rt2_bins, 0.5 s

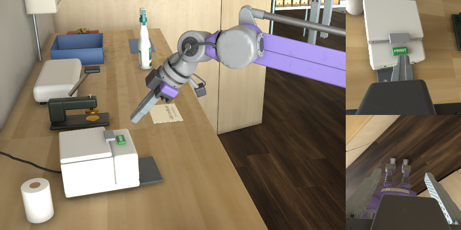R 412 -32 341, 0 0 -100, 0 -100 0, 80. L 721 307 170, 59 24 -77, 68 -66 32, 0. Camera 94 988 592, 55 -73 -41, -80 -60 -2

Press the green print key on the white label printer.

0 128 128 128 128 128 128 0 149 136 113 128 128 128 255
